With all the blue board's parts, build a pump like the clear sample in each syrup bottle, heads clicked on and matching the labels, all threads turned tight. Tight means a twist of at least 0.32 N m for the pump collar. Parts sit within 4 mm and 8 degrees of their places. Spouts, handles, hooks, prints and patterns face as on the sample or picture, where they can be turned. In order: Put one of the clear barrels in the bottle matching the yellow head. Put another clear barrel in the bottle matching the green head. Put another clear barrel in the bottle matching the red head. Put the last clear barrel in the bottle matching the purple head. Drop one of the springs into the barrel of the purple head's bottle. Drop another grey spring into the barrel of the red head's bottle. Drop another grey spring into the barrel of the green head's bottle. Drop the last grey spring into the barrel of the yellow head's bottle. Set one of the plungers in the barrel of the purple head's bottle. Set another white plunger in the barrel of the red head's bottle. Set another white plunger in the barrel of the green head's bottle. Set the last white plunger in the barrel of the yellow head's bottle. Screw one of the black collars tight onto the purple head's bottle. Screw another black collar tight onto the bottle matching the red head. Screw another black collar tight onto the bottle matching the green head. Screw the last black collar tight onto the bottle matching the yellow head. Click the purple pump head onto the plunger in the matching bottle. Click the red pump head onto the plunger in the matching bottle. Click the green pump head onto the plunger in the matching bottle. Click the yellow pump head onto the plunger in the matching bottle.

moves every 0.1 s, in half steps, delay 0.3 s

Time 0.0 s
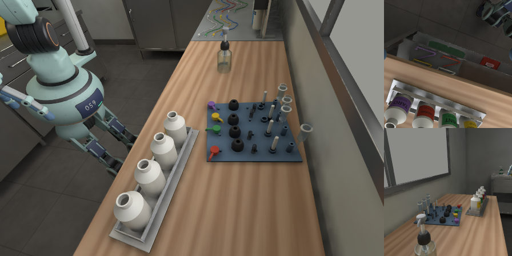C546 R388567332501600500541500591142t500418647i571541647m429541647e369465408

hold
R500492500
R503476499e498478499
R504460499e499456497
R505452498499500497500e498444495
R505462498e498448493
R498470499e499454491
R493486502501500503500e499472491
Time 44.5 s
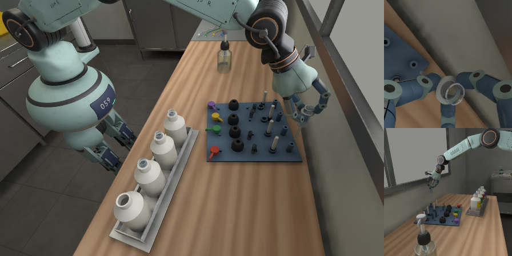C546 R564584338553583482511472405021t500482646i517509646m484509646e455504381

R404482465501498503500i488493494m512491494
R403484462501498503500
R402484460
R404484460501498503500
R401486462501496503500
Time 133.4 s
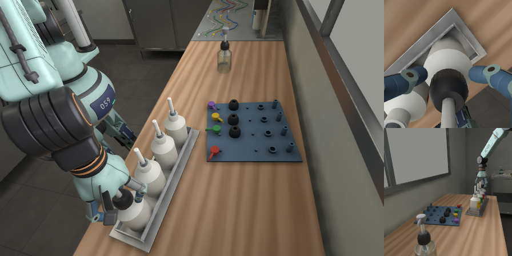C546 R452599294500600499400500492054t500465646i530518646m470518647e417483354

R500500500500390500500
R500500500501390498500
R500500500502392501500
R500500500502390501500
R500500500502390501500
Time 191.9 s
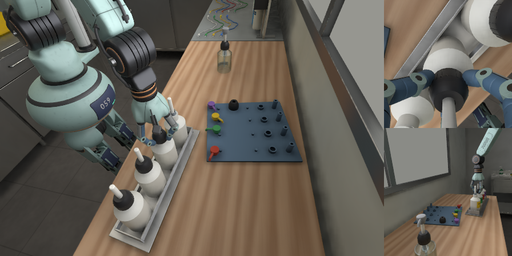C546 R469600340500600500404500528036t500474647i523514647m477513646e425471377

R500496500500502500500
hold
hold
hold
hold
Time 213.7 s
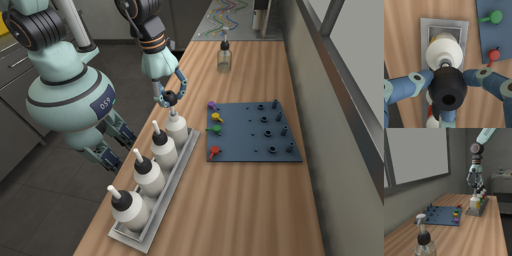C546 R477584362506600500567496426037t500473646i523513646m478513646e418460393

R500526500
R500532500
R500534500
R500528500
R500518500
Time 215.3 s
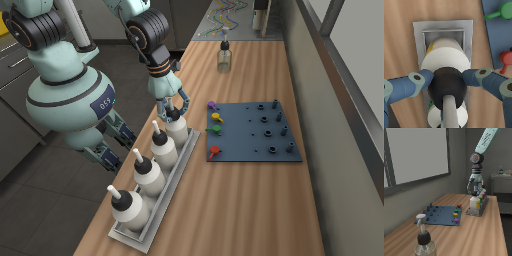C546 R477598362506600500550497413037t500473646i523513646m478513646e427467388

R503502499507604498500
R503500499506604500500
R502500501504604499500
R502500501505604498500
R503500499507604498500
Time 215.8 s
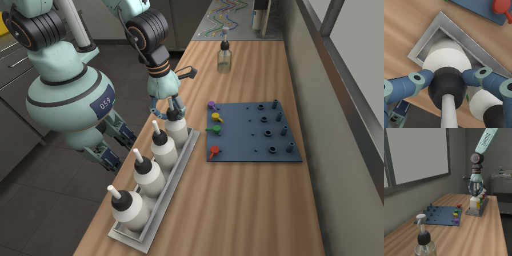C546 R477599362506600500470501405037t500473646i523512646m478513646e427467388

R503500499507604498500
R504500499505602498500
R504500499505596498500
R503500499505576498500
R503500499503552499500t500514494i484492493m515490493
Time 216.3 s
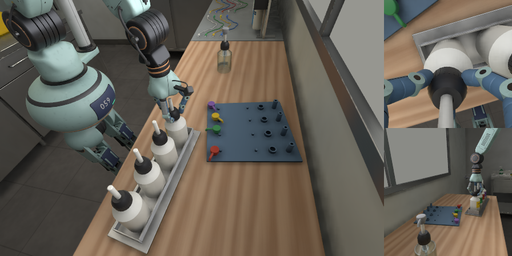C546 R477599362505600500404505471037t500473646i523512646m478513646e427467388

R503500499501528498500
hold
R503500499501502498500
hold
Rt500511496i489494496m512493495
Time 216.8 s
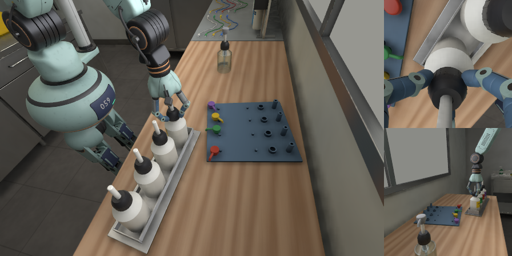C546 R477599362505600499405505530036t500473646i522513645m477513646e427467388

R503498499t500504499i496498499m504498499
R504498499500500500500t500499500i501500500m499500500
R504502499501500504500t500497500i503501500m498501500
R503506499501496511500t500495500i504502500m496502500
R503506499499480508500t500494500i506503501m495503500
R500502500499458502500m495503500
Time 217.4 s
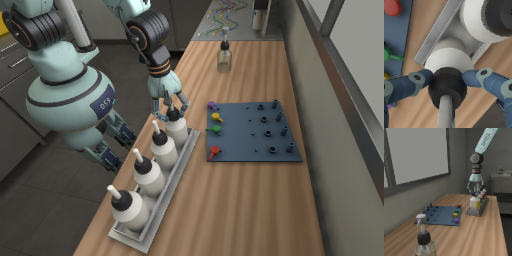C546 R477599362504600500405504531040t500472647i523514646m476514646e428468388

R498498499500432500500
R498498499500412500500t500499500m499501500
R500500500502402501500
R502500501502398501500
R500502500500398500500
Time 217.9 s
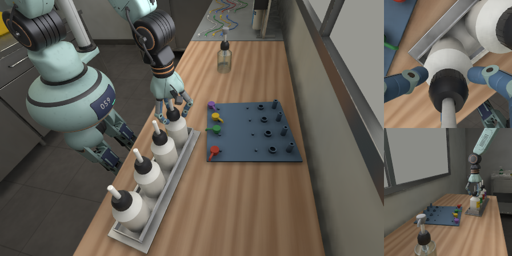C546 R477599362500600500400500492052t500466646i529517646m470517646e429469388

R500500500500396500500
R500500500500396500500
R500500500500398500500
R500500500500398500500
R500500500502396501500
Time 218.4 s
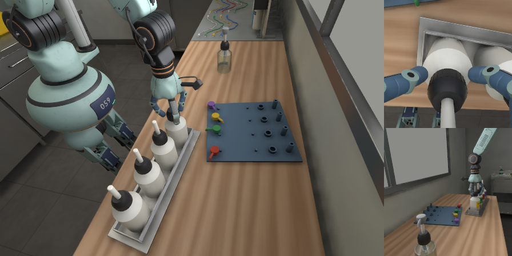C546 R478599362500600500441500419053t500466647i530517646m470517646e429469388

R500500500502396501500
R500500500500398500500
R500500500500398500500
R500500500500398500500
R500500500500398500500
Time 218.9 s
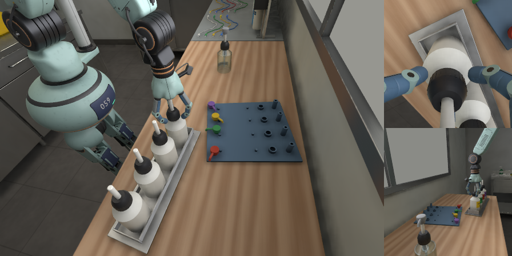C546 R478599362500600500542500409053t500466647i530517646m470517646e429469388

R500500500500396500500
R500500500499398502500
R500500500499398502500
R500500500502400501500
R500500500502406501500t500505500i496497500m503498500
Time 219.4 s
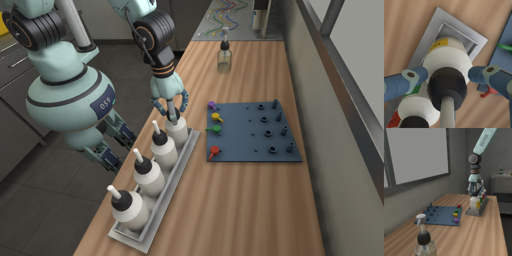C546 R478599362501600500597499474053t500466647i530517646m470517646e429469388

R500500500500426500500
R500500500500448500500t500505500m503498500
R500500500500472500500t500505500i496498500m503498500
Rt500505500i496498500m503498500
Rt500505500i496498500m503498500
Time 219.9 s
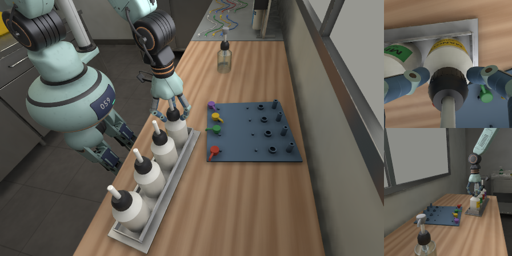C546 R478599362500600500582500557047t500469647i527516646m472516646e429469388

R500500500500504500500t500499500i501500500m503498501
R500500500500520500500i501500500m503498501
R502500501500542500500t500502499i498499499m501500500
R500500500500568500500t500509497i490496497m505497497
R500500500500586500500t500512497i487494496m508494496
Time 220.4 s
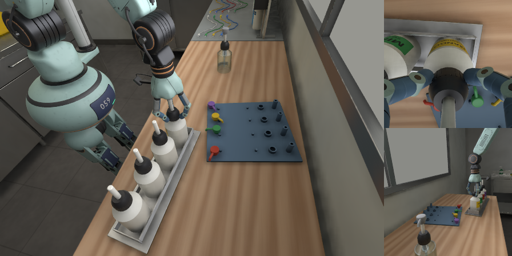C546 R477599362500600500576500565041t500472647i525514647m476514647e429469388

R500500500498596499500t500510497i489495496m507495497
R502500501498602499500t500510496i488493495m509494496
R503500499500602500500t500512495i487492494m511493495
R501500498500604500500t500513495i486491494m513492494
R501500498500602500500t500515494i484490493m515491493
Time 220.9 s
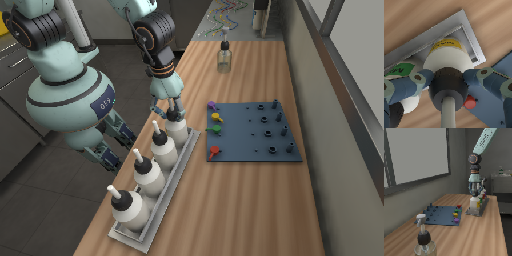C546 R477599362500600500600500507038t500474647i524514647m477514646e429469388

R502498501498602499500t500516494i482489492m516490493
R503498499498602499500
R501498498499602497500i483489492
R501498498499602497500i484489492m517491492
R501498498500602500500
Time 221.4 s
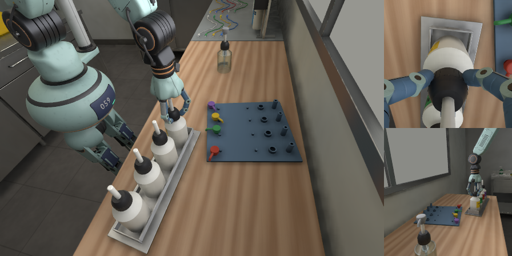C546 R477600363500600500555500416037t500474647i522513646m477513646e429469388

R501498498500602500500
R503498499500602500500
R502498501498600499500
R501498498498602499500
R501498498498602499500
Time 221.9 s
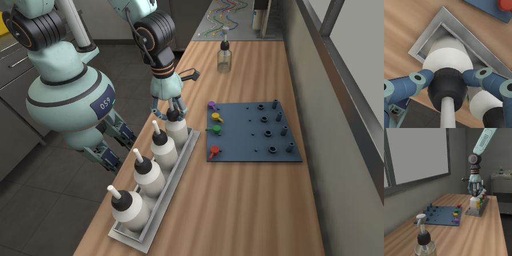C546 R477600362500600500472500404037t500474647i522513646m477513646e429469388

R501498498500602500500
R501498498500600500500
R501498498500596500500
R501496498498574499500
R501496498498552499500i484487492m516489492
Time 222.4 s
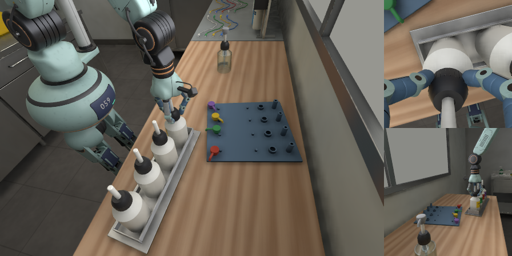C546 R477600362500600500403500476037t500474647i522514646m477513646e429469388

R500496500500528500500
hold
R501498498
hold
R501496498t500511496i488490494m513491494
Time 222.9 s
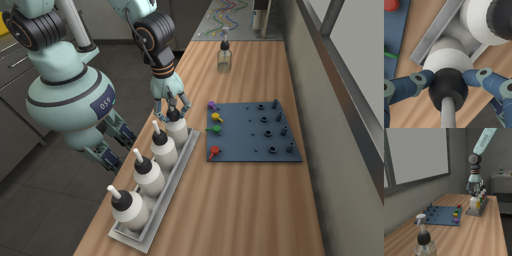C546 R477600363500600500404500526037t500474647i523514646m477513646e429469388

Rt500504499i496497499m504497499
Rt500499500i501501500m499501500
Rt500497500i503501500m497501500
R500502500500496500500t500495500i504502500m496502500
R500504500500480500500t500492500i506503500m494503500
R500502500499458502500t500494500i505502500
R500500500500434500500m498501500
